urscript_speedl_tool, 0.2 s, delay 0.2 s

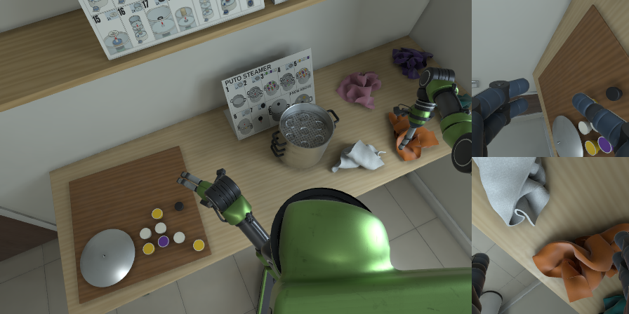R 613 950 563, 1 100 7, 21 -7 97, 126, tips 0 -75 146, 12 74 147, -12 74 147. L -198 851 314, -74 48 47, 46 87 -18, 45, tips 0 32 145, 12 -30 146, -12 -30 147. Base. Camera 1131, -4 90 43, 100 5 0

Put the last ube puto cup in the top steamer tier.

speedl(in_tool([0.000, 0.000, 0.000, 0.00, 0.00, 0.00]), a=5) # right
rq_move(0) # right
set_thumb([0.000, 0.000, 0.000]) # right
set_index([0.000, 0.000, 0.000]) # right
set_middle([0.000, 0.000, 0.000]) # right
speedl(in_tool([-0.196, -0.078, 0.175, -0.28, -0.91, -1.46]), a=5) # left
rq_move(164) # left
set_thumb([0.000, 0.000, 0.000]) # left
set_index([0.000, 0.000, 0.000]) # left
set_middle([0.000, 0.000, 0.000]) # left
set_base([0.000, 0.000, 0.00])
